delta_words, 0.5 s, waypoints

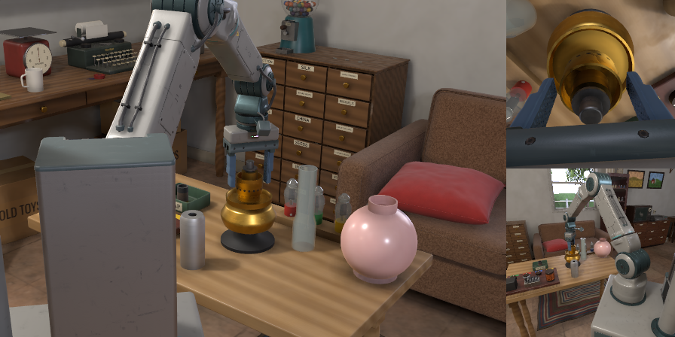R 8 526 1319, -1 100 0, -93 0 -36, 73. Base. Camera 1460, 1 36 93, 100 -3 0

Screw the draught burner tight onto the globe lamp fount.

R away 1 tipaway 1 ccw 66 B500500500
